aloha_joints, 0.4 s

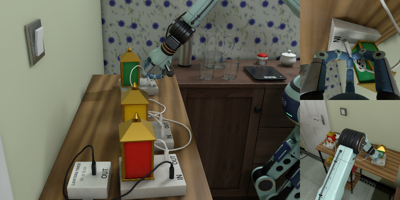R joints 0 38 96 -72 19 67, 643 -75 66, 51 -31 -80, 85 7 52, 3, tips 0 -11 132, 11 7 132, -3 2 133. Torso joints 287. Base. Camera 656 1149 493, -2 -92 -40, -100 2 1
[-0.005, 0.657, 1.682, -1.252, 0.335, 1.166, 0.02, 0.000, -0.011, 0.132, 0.011, 0.007, 0.132, -0.003, 0.002, 0.133, 0.287, 0.000, 0.000, 0.000]

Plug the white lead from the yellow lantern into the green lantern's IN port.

[0.014, 0.697, 1.513, -0.522, 0.505, 0.439, 0.00, 0.000, -0.007, 0.130, 0.003, 0.002, 0.128, 0.005, -0.003, 0.127, 0.287, 0.000, 0.000, 0.000]
